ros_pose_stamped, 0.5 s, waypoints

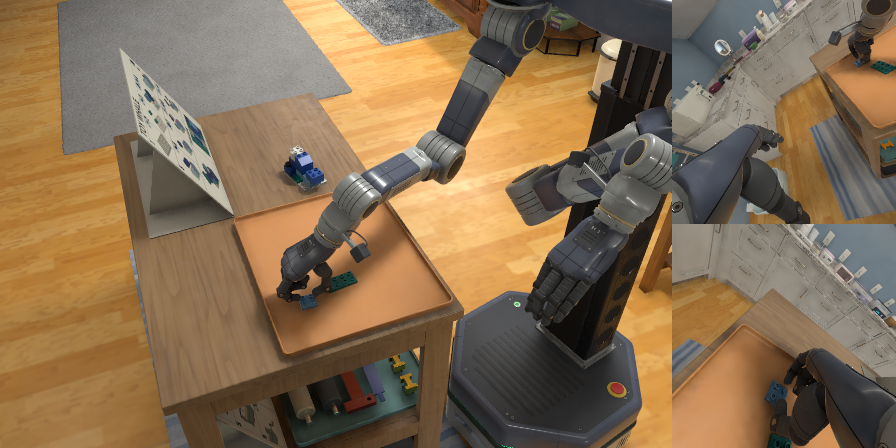R 651 -114 17, 0 0 -100, 96 -26 0, 12, tips 17 28 107, 18 66 108, 7 44 74, -10 40 66, -21 39 59. L 382 239 180, 0 0 -100, -100 0 0, 96, tips 15 12 123, 21 -106 124, 4 -106 125, -13 -107 122, -28 -104 102. Camera 1009 638 920, -38 -65 -65, -84 53 -5
right_pose: {position: {x: 0.6511, y: -0.1145, z: 0.0169}, orientation: {x: -0.795, y: -0.607, z: 0.002, w: 0.000}}
right_gripper: {position: 0.0115}
right_thumb: {thumb_x: 0.0172, thumb_y: 0.0280, thumb_z: 0.1069}
right_index: {index_x: 0.0179, index_y: 0.0655, index_z: 0.1081}
right_middle: {middle_x: 0.0066, middle_y: 0.0436, middle_z: 0.0737}
right_ring: {ring_x: -0.0095, ring_y: 0.0398, ring_z: 0.0661}
right_little: {little_x: -0.0213, little_y: 0.0393, little_z: 0.0595}
left_pose: {position: {x: 0.3816, y: 0.2388, z: 0.1800}, orientation: {x: 0.707, y: -0.707, z: 0.001, w: 0.001}}
left_gripper: {position: 0.0960}
left_thumb: {thumb_x: 0.0151, thumb_y: 0.0120, thumb_z: 0.1231}
left_index: {index_x: 0.0211, index_y: -0.1057, index_z: 0.1242}
left_middle: {middle_x: 0.0040, middle_y: -0.1062, middle_z: 0.1253}
left_ring: {ring_x: -0.0125, ring_y: -0.1069, ring_z: 0.1215}
left_little: {little_x: -0.0281, little_y: -0.1044, little_z: 0.1022}

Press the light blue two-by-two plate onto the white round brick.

right_pose: {position: {x: 0.6510, y: -0.1139, z: 0.0086}, orientation: {x: -0.795, y: -0.607, z: 0.002, w: 0.000}}
right_gripper: {position: 0.0097}
right_thumb: {thumb_x: 0.0172, thumb_y: 0.0306, thumb_z: 0.1069}
right_index: {index_x: 0.0179, index_y: 0.0631, index_z: 0.1081}
right_middle: {middle_x: 0.0066, middle_y: 0.0436, middle_z: 0.0738}
right_ring: {ring_x: -0.0096, ring_y: 0.0405, ring_z: 0.0655}
right_little: {little_x: -0.0211, little_y: 0.0393, little_z: 0.0595}
left_pose: {position: {x: 0.3817, y: 0.2390, z: 0.1799}, orientation: {x: 0.707, y: -0.707, z: 0.001, w: 0.001}}
left_thumb: {thumb_x: 0.0150, thumb_y: 0.0120, thumb_z: 0.1231}
